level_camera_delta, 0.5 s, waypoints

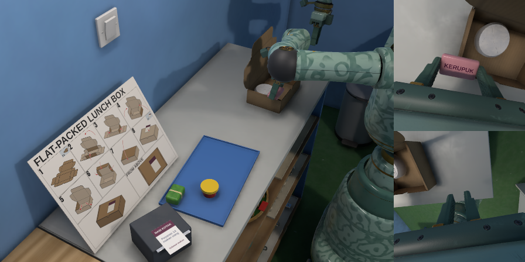R 462 831 1542, -12 97 -21, 51 24 83, 19. L 280 878 1271, -18 98 8, 49 2 87, 69. Base. Camera 971, 0 64 77, 100 0 0

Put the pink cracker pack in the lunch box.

R500500500 L529504556501503500495 B500500500
